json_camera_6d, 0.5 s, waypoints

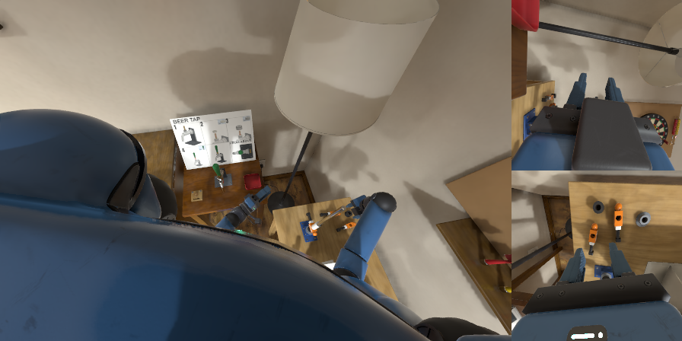R 466 193 816, 6 36 93, 40 85 -35, 45. L 59 99 847, 77 -61 20, -9 -41 -91, 38. Base. Camera 996, 0 -49 -87
{"right": {"position": [0.466, 0.193, 0.816], "rotation": [0.917, -0.389, 0.092, 0.396, 0.850, -0.348], "gripper": 0.045}, "left": {"position": [0.059, 0.099, 0.847], "rotation": [-0.636, -0.676, 0.372, -0.090, -0.413, -0.906], "gripper": 0.038}, "base": [0.000, 0.000, 0.000]}

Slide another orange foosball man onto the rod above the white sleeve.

{"right": {"position": [0.522, 0.290, 0.918], "rotation": [0.952, -0.269, 0.148, 0.307, 0.832, -0.463], "gripper": 0.045}, "left": {"position": [0.059, 0.099, 0.847], "rotation": [-0.636, -0.676, 0.372, -0.090, -0.413, -0.906], "gripper": 0.038}, "base": [0.000, 0.000, 0.000]}
